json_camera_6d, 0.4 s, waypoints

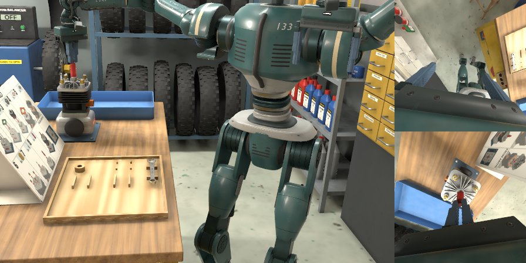R -466 -270 1542, -5 93 36, -67 24 -70, 9. L 280 -154 920, -4 93 36, -86 -21 46, 110. Base. Camera 617, 3 -93 -36
{"right": {"position": [-0.466, -0.270, 1.542], "rotation": [0.743, 0.272, -0.612, -0.668, 0.239, -0.705], "gripper": 0.009}, "left": {"position": [0.280, -0.154, 0.920], "rotation": [-0.506, 0.294, -0.811, -0.862, -0.213, 0.460], "gripper": 0.110}, "base": [0.000, 0.000, 0.000]}

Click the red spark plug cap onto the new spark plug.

{"right": {"position": [-0.466, -0.266, 1.544], "rotation": [0.745, 0.263, -0.613, -0.666, 0.255, -0.701], "gripper": 0.000}, "left": {"position": [0.277, -0.155, 0.920], "rotation": [-0.506, 0.295, -0.811, -0.862, -0.211, 0.461], "gripper": 0.110}, "base": [0.000, 0.000, 0.000]}
